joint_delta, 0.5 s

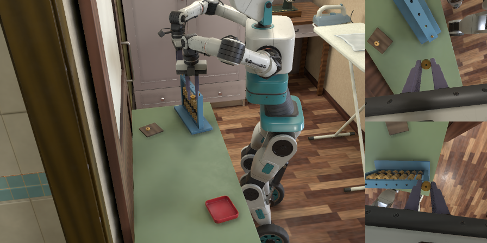R joints 108 17 -94 85 -73 93 -132, 469 -43 242, 0 0 -100, 33 -94 0, 22. L joints 140 50 -129 121 -62 78 150, 369 230 230, 0 -1 -100, -100 -5 0, 23. Torso joints 363. Base. Camera 141 1799 1081, 15 -84 -53, -99 -14 -5

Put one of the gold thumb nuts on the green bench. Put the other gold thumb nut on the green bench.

R526466453437533478968478 L270564546519286452465477 B500500500
